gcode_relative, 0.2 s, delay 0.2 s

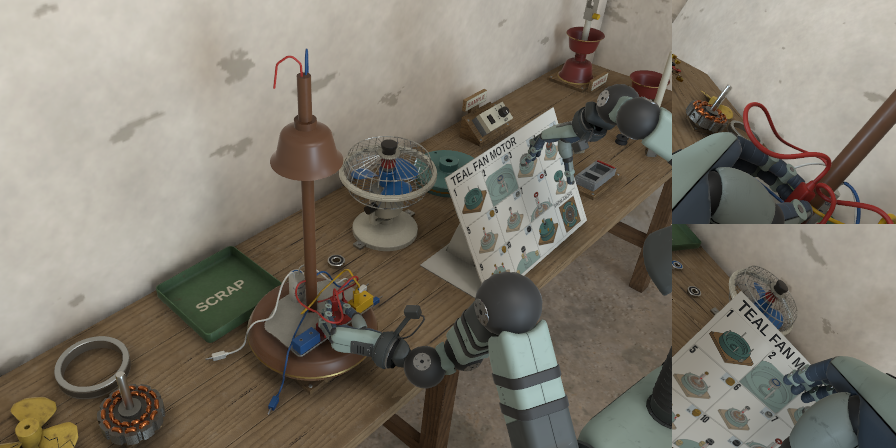R 500 -242 313, 0 0 -100, 100 0 0, 81, tips 13 -10 103, 18 89 104, 3 90 105, -11 90 102. L 566 236 164, 96 -27 0, -27 -96 0, 7, tips 13 -28 105, 20 -47 105, 6 -47 105, -8 -36 47. Camera -163 769 1060, 63 -47 -61, -60 -80 0

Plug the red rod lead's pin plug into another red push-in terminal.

T2 G91 G1 X-1.0 Y-0.1 Z-1.3 A-0.4 B0.3 C0.0 S0.0
